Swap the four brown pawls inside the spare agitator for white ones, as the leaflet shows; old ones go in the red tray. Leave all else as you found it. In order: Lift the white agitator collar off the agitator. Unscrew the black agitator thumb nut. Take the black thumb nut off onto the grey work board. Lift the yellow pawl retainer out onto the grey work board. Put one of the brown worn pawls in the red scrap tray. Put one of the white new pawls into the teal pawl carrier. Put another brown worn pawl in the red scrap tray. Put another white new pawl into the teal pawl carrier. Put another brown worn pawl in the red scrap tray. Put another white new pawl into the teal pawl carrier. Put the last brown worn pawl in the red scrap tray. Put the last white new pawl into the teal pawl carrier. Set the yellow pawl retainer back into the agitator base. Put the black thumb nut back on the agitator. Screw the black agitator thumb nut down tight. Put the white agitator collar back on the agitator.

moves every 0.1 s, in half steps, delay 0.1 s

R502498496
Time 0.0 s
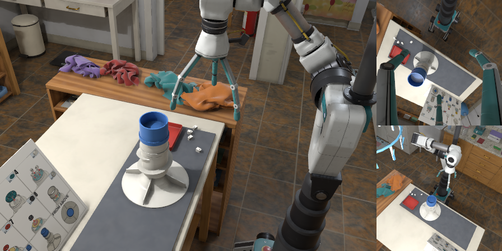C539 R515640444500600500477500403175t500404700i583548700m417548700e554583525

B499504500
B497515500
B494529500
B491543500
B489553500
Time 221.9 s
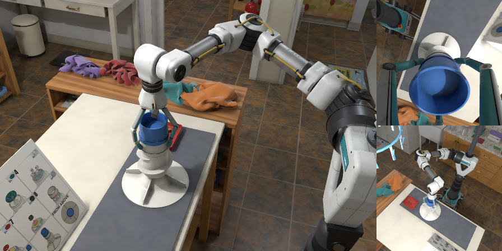C539 R476695465500600500406500535090t500449699i543525699m454527699e551624519

Rt500490500i509505500m492505500
Ri506503500m495503500
hold
hold
R503494497
R503486497
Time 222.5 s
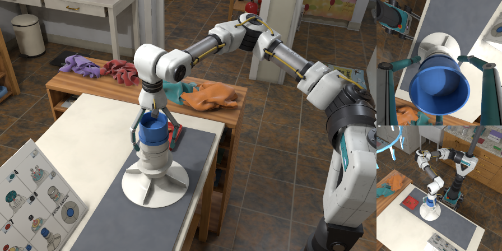C539 R476695465500600500406500535112t500438699i554531699m446531700e551624519

R503472497
R502450496e501476492
R502430496e503466488
R502404496e505458485
R503382497e506452481
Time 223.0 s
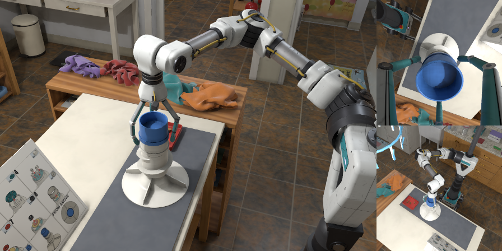C539 R476687465500600500406500535112t500438699i554531699m446531700e552620518

R512368503e514448484
R528370511e524450495
R561398525e546462525
R592430539t500500501e570476554
R613458551
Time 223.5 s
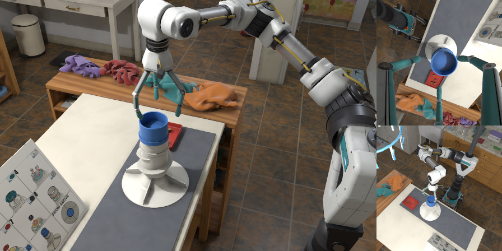C539 R482663468500600500406500535112t500438699i554531699m446531700e556610517

R617472553
R598482544
R574488531
R544494515
hold
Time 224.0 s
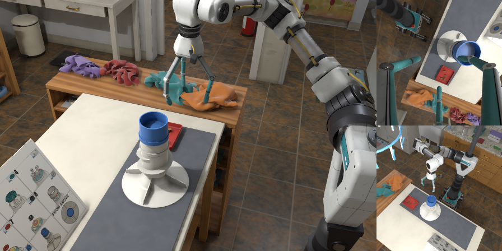C539 R502658478499600500406499535112t500438700i554531699m446531700e572609530

R507496499
hold
hold
hold
R502498496
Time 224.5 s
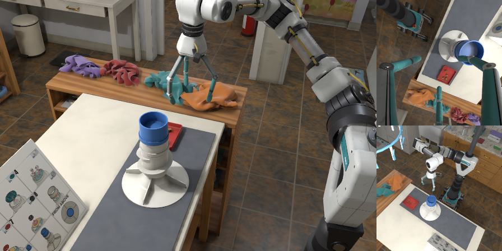C539 R503658478500600500406500535112t500438700i554531699m446531700e574610531

hold
hold
hold
hold
hold
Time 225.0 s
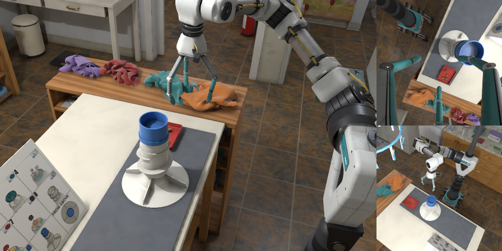C539 R503658478500600500406500535112t500438700i554531699m446531700e574610531

done
